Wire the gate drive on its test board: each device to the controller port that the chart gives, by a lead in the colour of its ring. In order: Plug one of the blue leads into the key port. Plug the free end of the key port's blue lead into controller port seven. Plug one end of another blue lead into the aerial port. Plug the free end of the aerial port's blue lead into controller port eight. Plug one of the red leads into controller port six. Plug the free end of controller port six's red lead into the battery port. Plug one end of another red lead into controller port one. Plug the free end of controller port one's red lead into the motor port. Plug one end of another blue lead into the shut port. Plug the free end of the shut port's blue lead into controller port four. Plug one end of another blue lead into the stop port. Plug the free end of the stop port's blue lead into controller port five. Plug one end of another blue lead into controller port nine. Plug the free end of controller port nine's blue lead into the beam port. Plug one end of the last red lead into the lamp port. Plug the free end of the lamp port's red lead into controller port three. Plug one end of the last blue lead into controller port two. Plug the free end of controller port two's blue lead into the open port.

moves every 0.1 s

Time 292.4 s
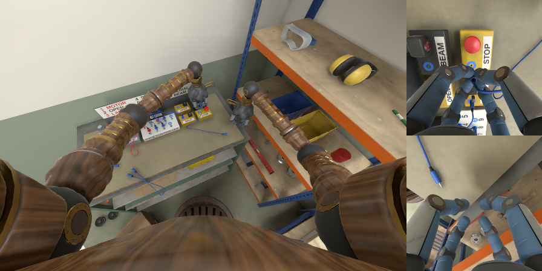C560 R561705394499600500594501535034t500474679i527500679m500527679r474500679e612642303 L492698421506600496593493464007t500513679i515502679m500487679r489498680e427621339 E500560

R501500499
hold
hold
hold
hold
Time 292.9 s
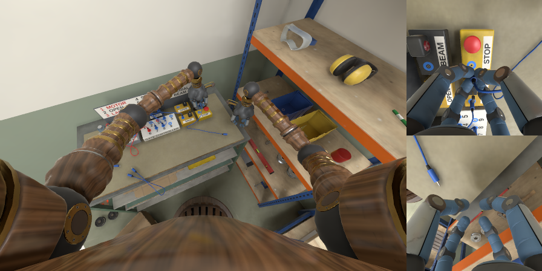C560 R561706394500600500594500535034t500474679i527500679m500527679r474500679e612642303 L492698421506600496593493464007t500513679i515502679m500487679r489498680e427621338 E500560

R497498499 L498498499
L498498500
hold
hold
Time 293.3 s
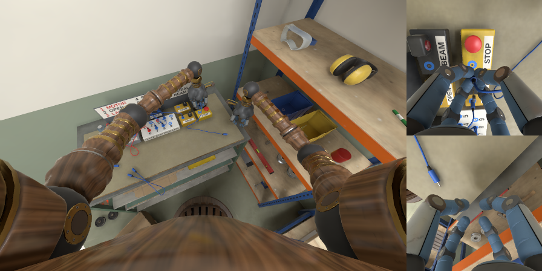C560 R561706394500600500594500535034t500474679i527500679m500527679r474500679e612642303 L492698422506600496593493464007t500513679i515502679m500487679r489498680e427621339 E500560

L498506498
L498513498
L498514498
L498511498
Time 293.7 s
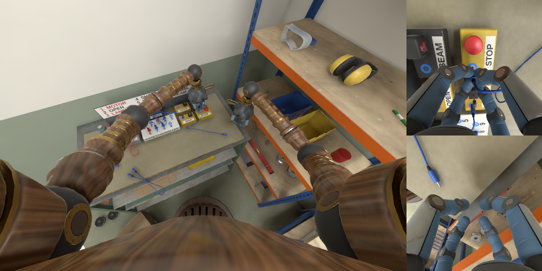C560 R561706394500600500594500535034t500474679i527500679m500527679r474500679e612642303 L491703422506600496593493464007t500513679i515502679m500487679r489498680e428622338 E500560

L499509498
L499507498
L499505499
L499503499
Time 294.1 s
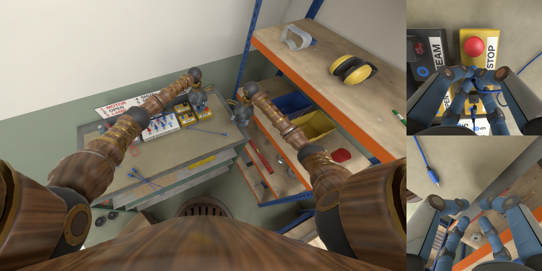C560 R561706394500600500594500535034t500474679i527500679m500527679r474500679e612642303 L491706422506600496593493464007t500513679i515502679m500487679r489498680e429623337 E500560

L499501499
hold
hold
Lt500470478i456498465m500543465r543503463
L499501498t500468476i454498462m500546462r545503460
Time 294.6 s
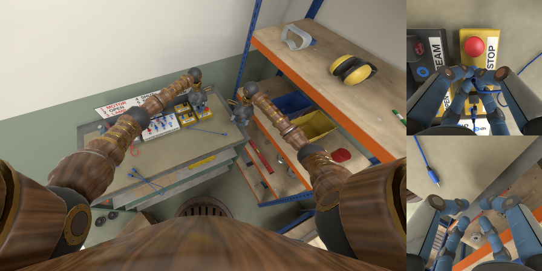C560 R561706394500600500594500535034t500474679i527500679m500527679r474500679e612642303 L491706422506600496593493464006t500513679i515502679m500487679r489497679e429623338 E500560

L499505498i454498461m500546461
L499509499r545503460
L499511499
L499510498
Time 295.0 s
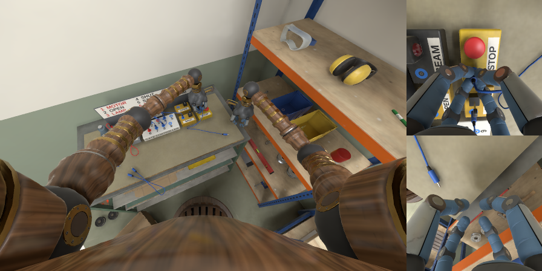C560 R561706395500600500594500535034t500474679i527500679m500527679r474500679e612642304 L491708422506600496593493463006t500512679i515502679m500487679r489497679e430624338 E500560

L499513498
L499515499
L499511499
hold
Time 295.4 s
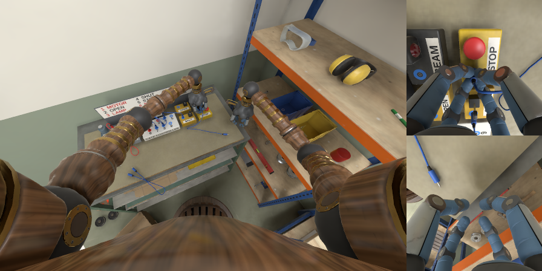C560 R561706395500600500594500535034t500474679i527500679m500527679r474500679e612642305 L492710423506600496593493463006t500512679i515502679m500487679r489497679e431624339 E500560

hold
L499506499
L498500498e500497502
L498498499
L499497499
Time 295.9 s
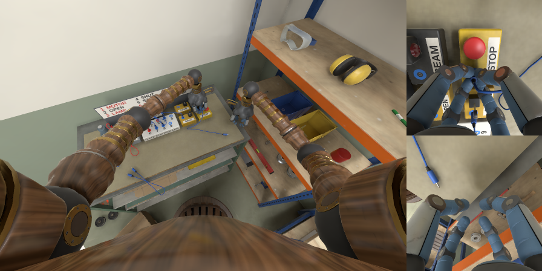C560 R561706395500600500594500535034t500474679i527500679m500527679r474500679e612642304 L491709422506600496593493463006t500512679i515502679m500487679r489497679e430624337 E500560

R499498497
hold
hold
hold
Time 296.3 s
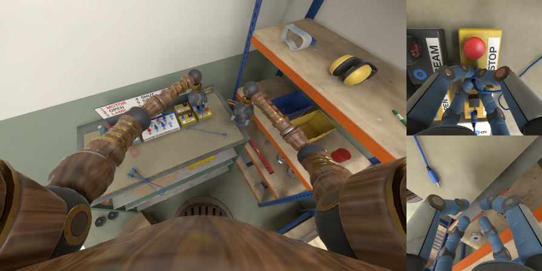C560 R561706394500600500594500535034t500474679i527500679m500527679r474500679e612642303 L491709421506600496593493464006t500512679i515502679m500487679r489497679e430624337 E500560

R495501495500498500500 L499498499t500482489i474499483m500526483r526502482
R490503490500496500500 L499499499t500501500i499500500m500501500r501500500
R482507483500491500500 Li501500500m500499500r499500500
R474510476500486500500 Lt500501500i501500500m500499500r499500500
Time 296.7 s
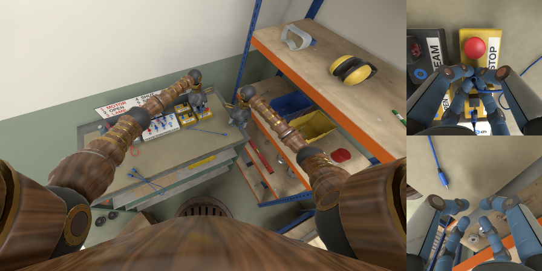C560 R555708389500600500590500544034t500474679i527500679m500527679r474500679e611644301 L491709422506600496593493464011t500515680i517503680m500485680r487497680e430624337 E500560

R470513472500483500500e496507494 Lt500501499i501500499m500499499r499500499
R471516472500482500500e497506495 L499498498t500502499i502500499m500498499r498500499
R477522479500487500500e495506496 L499494498t500508499i508499499m500492499r489501499
R485527486500492500500 L498487499t500513500i513498499m500486499r484502499
